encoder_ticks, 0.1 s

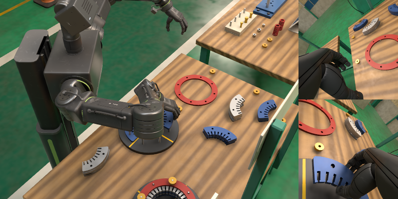R joints 108 30 -121 134 47 -70 107, 416 -50 89, 0 0 -100, 98 17 0, 39, tips 13 13 105, 17 65 105, 3 65 105, -10 63 102, -23 60 92. L joints 139 88 -121 118 91 -68 14, 454 359 238, 1 0 -100, -95 30 0, 58, tips 12 -4 105, 18 -75 105, 3 -75 105, -11 -75 102, -23 -76 91. Torso joints 713. Base. Camera 367 -995 1172, -2 69 -72, 100 2 -1
3277,2392,676,3574,2578,1253,3263,39,13,13,105,17,65,105,3,65,105,-10,63,102,-23,60,92,3624,3052,666,3390,3079,1274,2205,58,12,-4,105,18,-75,105,3,-75,105,-11,-75,102,-23,-76,91,713,0,0,2048

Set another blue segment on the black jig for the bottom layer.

3265,2389,671,3572,2564,1250,3269,24,13,41,98,17,49,102,3,55,103,-11,59,102,-23,60,92,3624,3052,666,3391,3078,1274,2205,58,13,-4,105,18,-75,105,3,-75,105,-11,-76,102,-24,-77,91,713,0,0,2048
